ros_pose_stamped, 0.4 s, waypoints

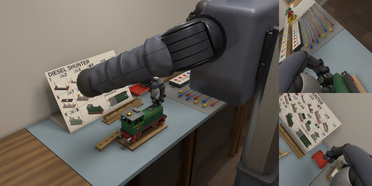R 439 -300 333, 0 0 -100, 94 34 0, 78, tips 15 0 124, 24 93 126, 7 93 126, -10 40 66, -21 39 59. L 398 -103 132, 0 -2 -100, 5 100 -2, 12, tips 16 -32 124, 24 -59 125, 7 -60 125, -10 -41 58, -22 -41 52. Base. Camera -257 766 774, 58 -66 -48, -75 -66 0
right_pose: {position: {x: 0.4392, y: -0.2998, z: 0.3325}, orientation: {x: -0.575, y: -0.818, z: 0.000, w: 0.001}}
right_gripper: {position: 0.0778}
right_thumb: {thumb_x: 0.0147, thumb_y: 0.0004, thumb_z: 0.1244}
right_index: {index_x: 0.0241, index_y: 0.0932, index_z: 0.1258}
right_middle: {middle_x: 0.0067, middle_y: 0.0932, middle_z: 0.1257}
right_ring: {ring_x: -0.0096, ring_y: 0.0400, ring_z: 0.0658}
right_little: {little_x: -0.0212, little_y: 0.0388, little_z: 0.0594}
left_pose: {position: {x: 0.3975, y: -0.1031, z: 0.1318}, orientation: {x: 0.026, y: 1.000, z: -0.008, w: 0.002}}
left_gripper: {position: 0.0119}
left_thumb: {thumb_x: 0.0163, thumb_y: -0.0325, thumb_z: 0.1241}
left_index: {index_x: 0.0238, index_y: -0.0589, index_z: 0.1249}
left_middle: {middle_x: 0.0066, middle_y: -0.0599, middle_z: 0.1252}
left_ring: {ring_x: -0.0099, ring_y: -0.0413, ring_z: 0.0577}
left_little: {little_x: -0.0216, little_y: -0.0406, little_z: 0.0524}
base: {forward: 0.0000, left: 0.0000, turn_left: 0.000}

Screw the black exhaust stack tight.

right_pose: {position: {x: 0.4393, y: -0.2999, z: 0.3325}, orientation: {x: -0.575, y: -0.818, z: 0.000, w: 0.001}}
right_gripper: {position: 0.0780}
right_thumb: {thumb_x: 0.0148, thumb_y: -0.0002, thumb_z: 0.1244}
right_index: {index_x: 0.0241, index_y: 0.0929, index_z: 0.1258}
right_middle: {middle_x: 0.0067, middle_y: 0.0932, middle_z: 0.1258}
right_ring: {ring_x: -0.0098, ring_y: 0.0399, ring_z: 0.0650}
right_little: {little_x: -0.0209, little_y: 0.0389, little_z: 0.0590}
left_pose: {position: {x: 0.3959, y: -0.1055, z: 0.1346}, orientation: {x: 0.321, y: 0.947, z: -0.012, w: -0.005}}
left_gripper: {position: 0.0000}
left_thumb: {thumb_x: 0.0151, thumb_y: -0.0438, thumb_z: 0.1208}
left_index: {index_x: 0.0226, index_y: -0.0525, index_z: 0.1229}
left_middle: {middle_x: 0.0063, middle_y: -0.0551, middle_z: 0.1223}
left_ring: {ring_x: -0.0099, ring_y: -0.0424, ring_z: 0.0557}
left_little: {little_x: -0.0215, little_y: -0.0413, little_z: 0.0513}
